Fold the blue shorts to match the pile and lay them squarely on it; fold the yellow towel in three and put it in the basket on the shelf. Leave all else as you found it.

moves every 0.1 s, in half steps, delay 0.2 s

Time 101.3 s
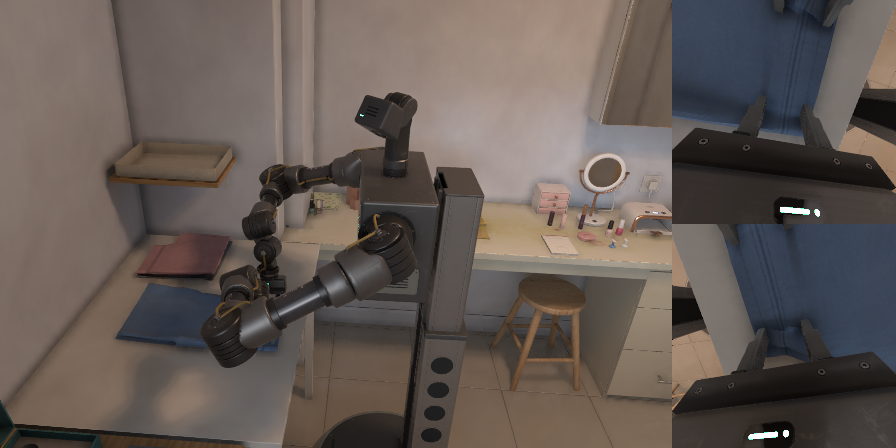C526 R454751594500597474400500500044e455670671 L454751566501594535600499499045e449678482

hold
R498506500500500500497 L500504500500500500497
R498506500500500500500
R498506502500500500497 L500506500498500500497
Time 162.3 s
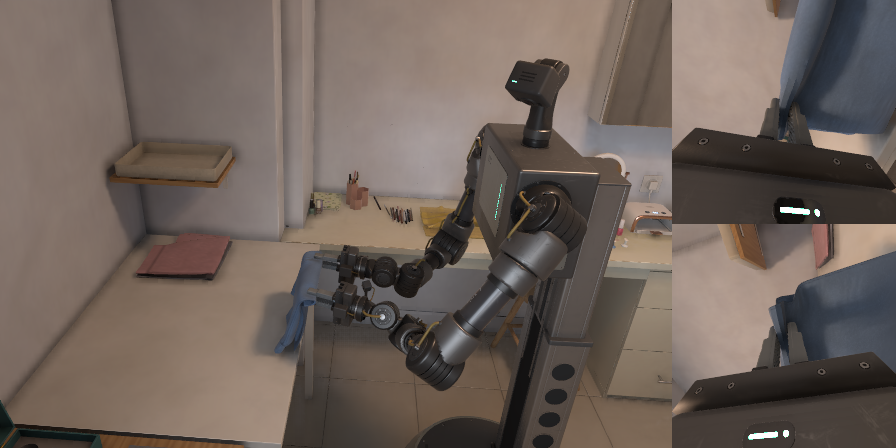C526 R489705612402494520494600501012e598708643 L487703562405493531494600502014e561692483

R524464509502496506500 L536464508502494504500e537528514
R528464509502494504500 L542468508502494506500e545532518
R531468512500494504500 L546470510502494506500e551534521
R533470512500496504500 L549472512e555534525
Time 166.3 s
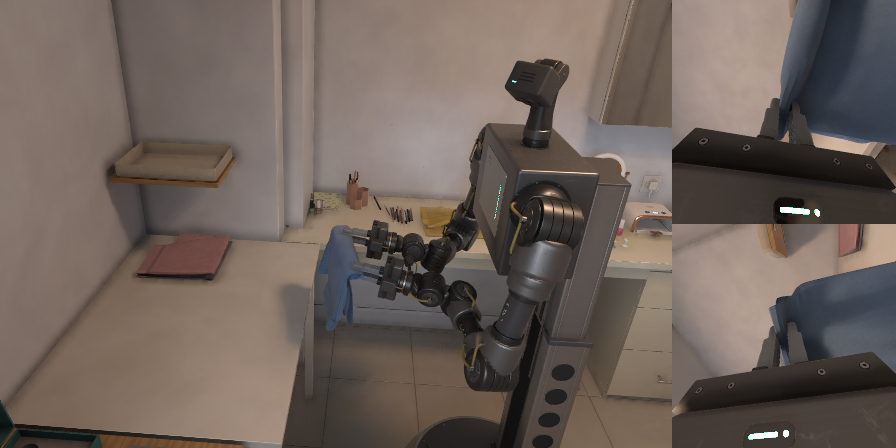C526 R511688622402486512486599502012e615707662 L517688572404486524487599504014e596710498

B500500444
L502498502 B500500436
R502500502 B500500429
L502500502 B500500424
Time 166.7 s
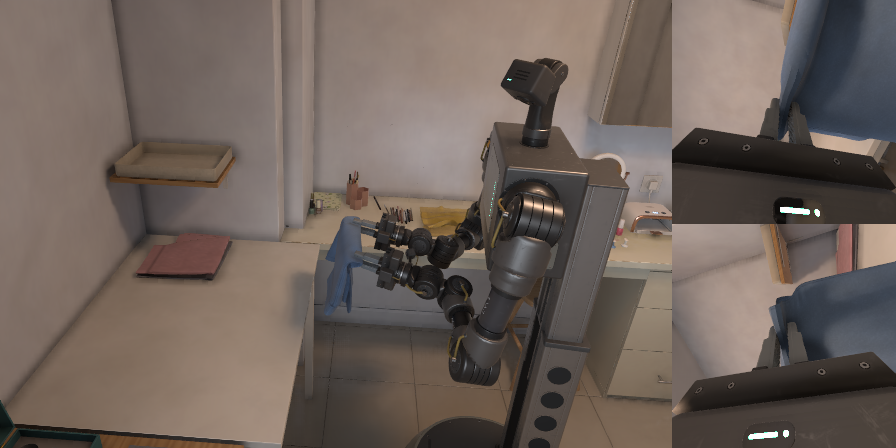C526 R522688642405486528486599504012e631707664 L519688591409486539487599506014e586710505

B500500421
B500500421
B500500423
B500500425
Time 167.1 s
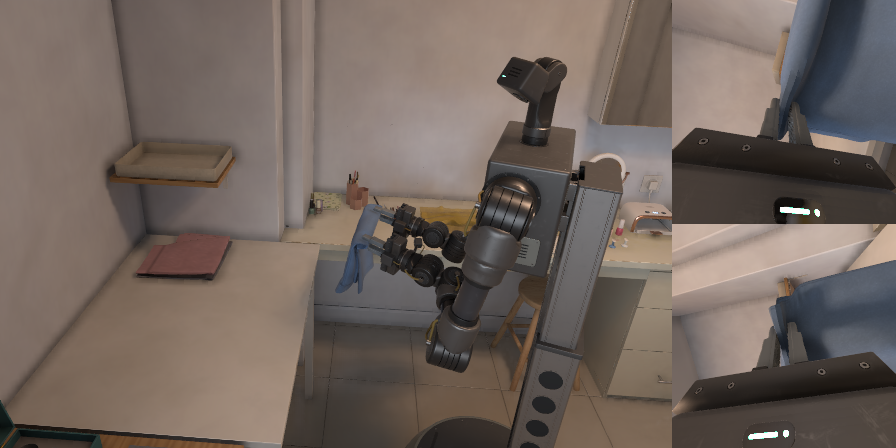C526 R542688666414486548487599507012e653707663 L528688617420486558489599508014e573710519

B500500431
B500500439
B500500446
L498498498 B500500456
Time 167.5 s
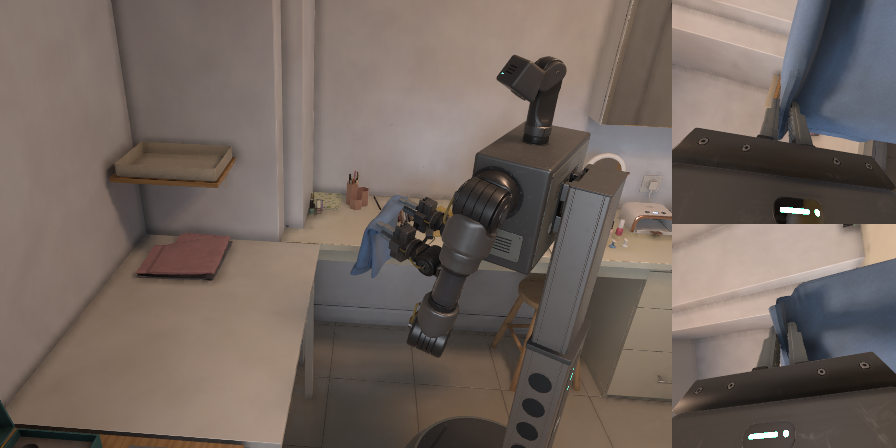C526 R564688683425486565489599509012e673707658 L541688638434486573491599510014e565710532

R498498498 B500500469
B500500481
L498500496
R498500498 B506500503
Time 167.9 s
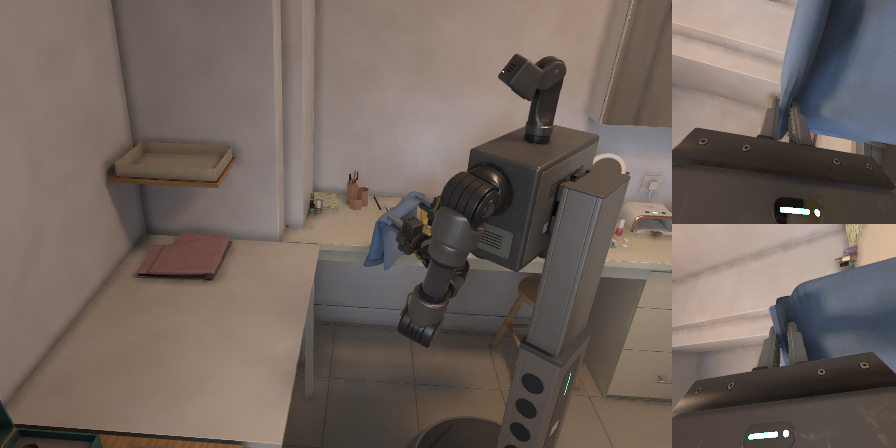C526 R576688690432486572490599510012e681707653 L548688648441486580492599511014e561710540

B515500512
B526500520
B536501526
R492502506 L492502504 B545501533
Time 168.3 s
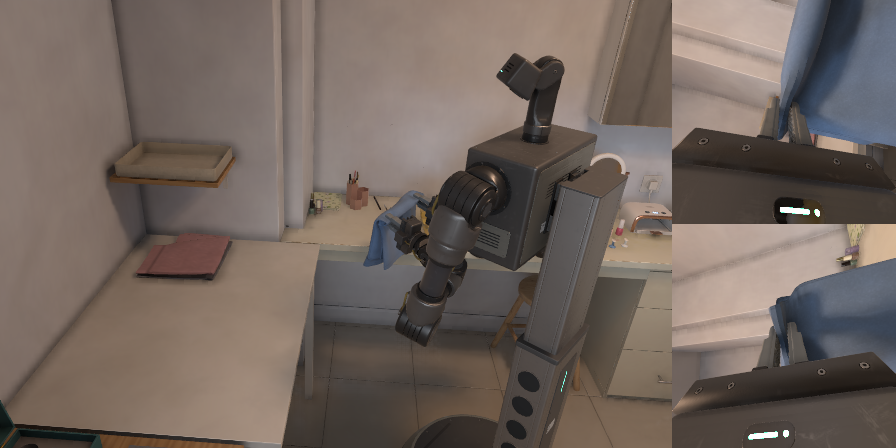C526 R569687691431485571489599510012e675707658 L543687648439486578491599511014e558710541

B552502537
B559502542
B564503545
B567503547
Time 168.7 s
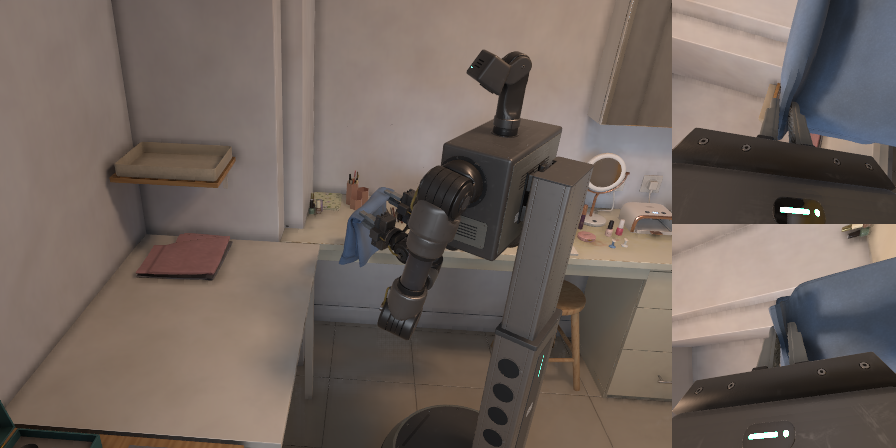C526 R539688698423485563488599509012e648707676 L517688652431486571490599510014e545710547

B569503548
L498500498 B569503548
B567503548
B565503547
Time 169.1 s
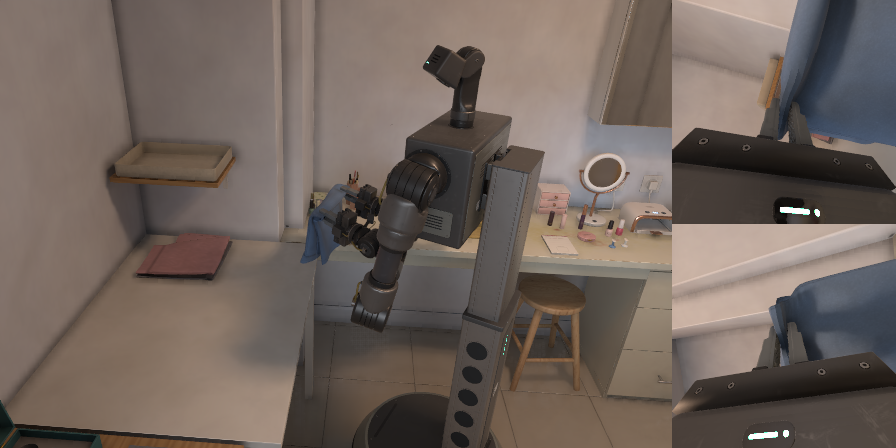C526 R499688702415486551488599507012e610707695 L484688653422486561489599509014e526710553

B561503543
B555502539
R502498498 B548502532
B539502527
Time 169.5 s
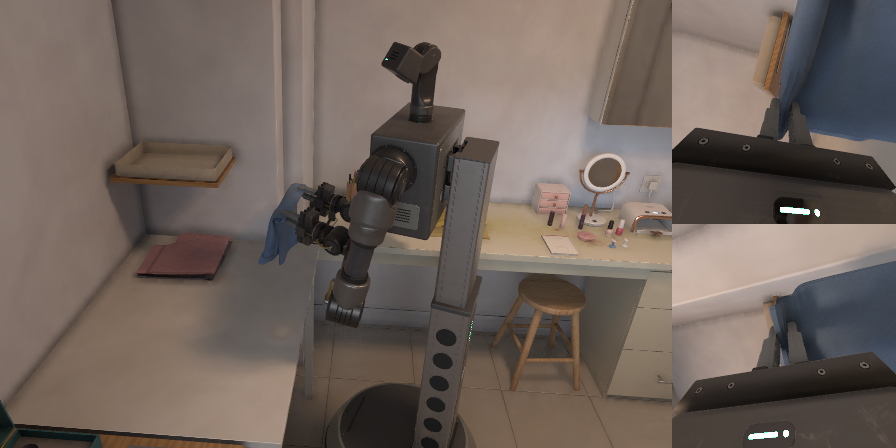C526 R462688699409486540487599505012e573707708 L453688649414486550488599507014e509710555

B529501521
B519501512
R508496500 L508496500 B509501505
B510501504
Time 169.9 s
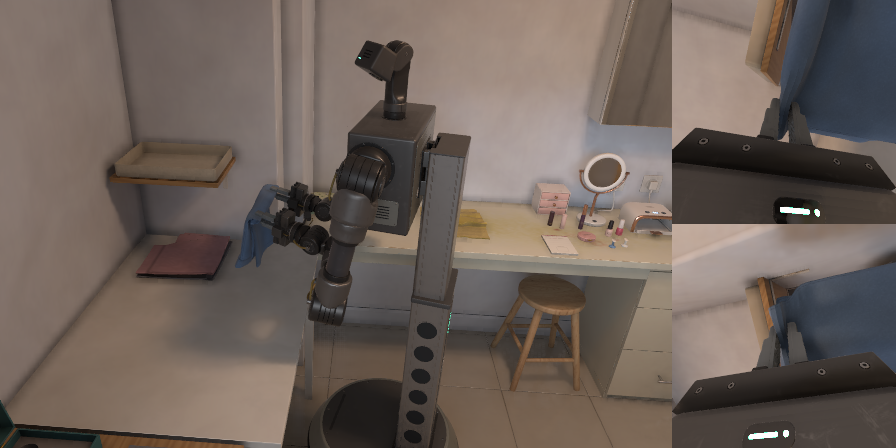C526 R444688697407486534487599505012e554707712 L438688646411486544488599506014e500710556

L506498500 B521501508
B537501513
B545501513
B544501511
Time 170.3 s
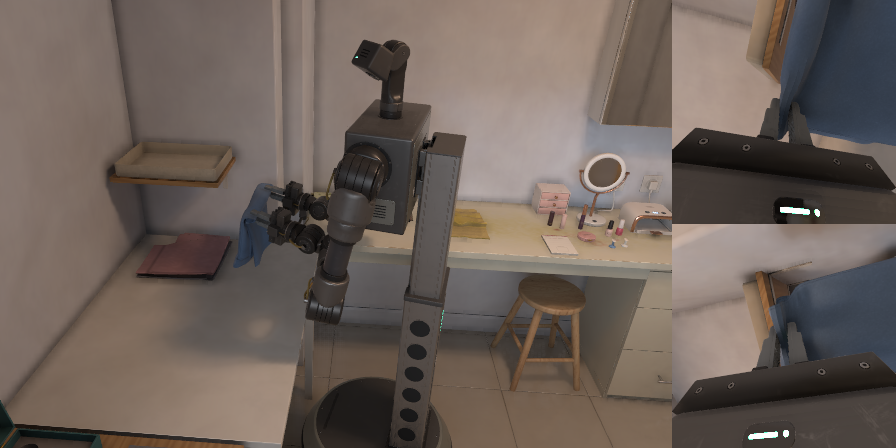C526 R436687696406485531486599504012e544707715 L432687645410485542487599506014e494710557

B533501508
B516500503
hold
hold
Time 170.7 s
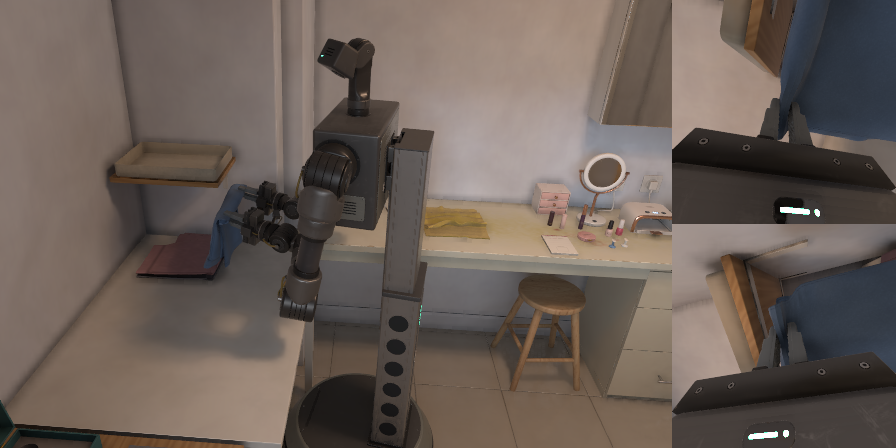C526 R417688697405486529487599504012e527707718 L414689646409487540488599506014e481710559

hold
hold
hold
hold
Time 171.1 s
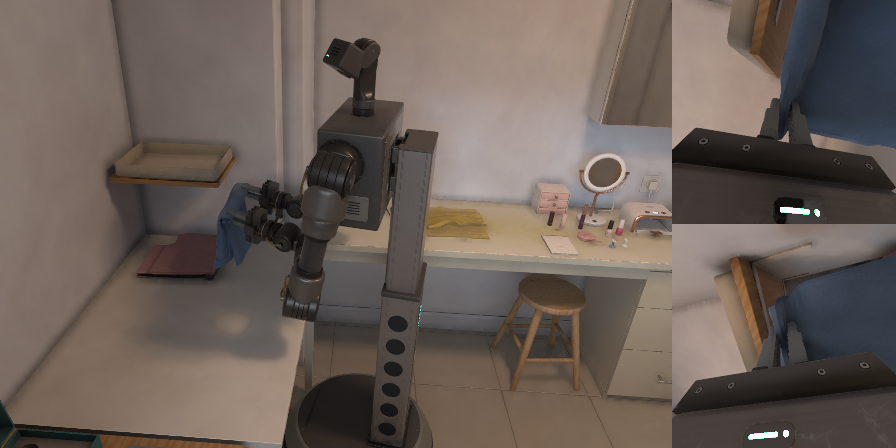C526 R419688697405486529486599504012e528707718 L416688646409486540487599506014e482710559

hold
R502498500
hold
hold
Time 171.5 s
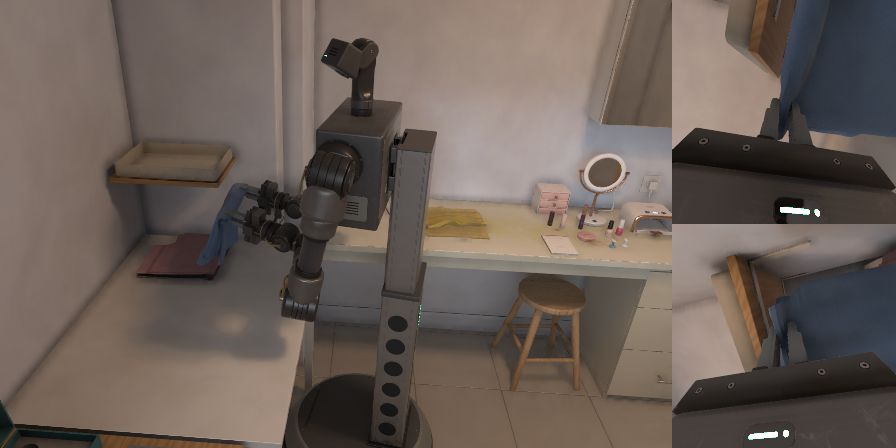C526 R419688696405485529486599504012e528707718 L416688646409486539487599506014e482710559

hold
hold
hold
hold
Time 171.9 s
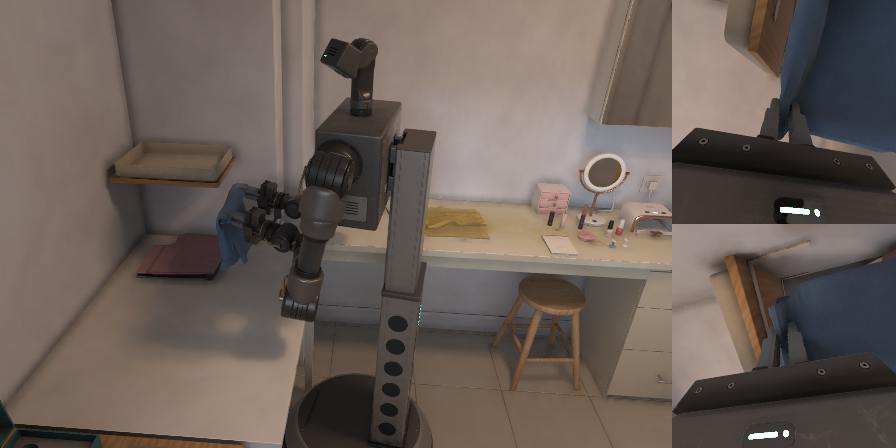C526 R419688696405486529486599504012e528707718 L416688646409486539487599506014e482710559

R500500500
hold
hold
hold
